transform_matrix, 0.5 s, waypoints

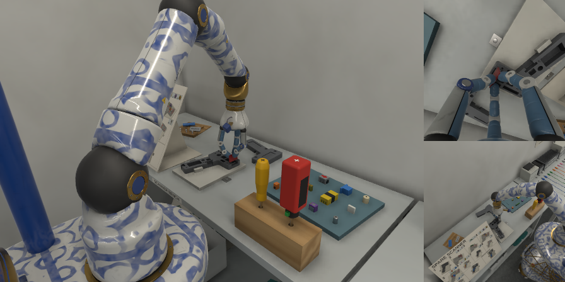R 518 206 863, -8 -1 -100, -3 100 0, 9, tips 0 -6 145, 13 8 147, -14 8 146. Base. Camera -70 -424 1303, 57 71 -42, 77 -64 -5
matrix: -0.996 -0.030 -0.084 0.518 -0.029 1.000 -0.006 0.206 0.084 -0.003 -0.996 0.863; gripper: 0.009; thumb: 0.000 -0.006 0.145; index: 0.013 0.008 0.147; middle: -0.014 0.008 0.146
base: 0.000 0.000 0.000

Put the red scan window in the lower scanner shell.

matrix: -0.996 -0.029 -0.090 0.519 -0.028 1.000 -0.003 0.206 0.090 0.000 -0.996 0.857; gripper: 0.000; thumb: 0.000 0.001 0.141; index: 0.014 0.004 0.146; middle: -0.014 0.004 0.145
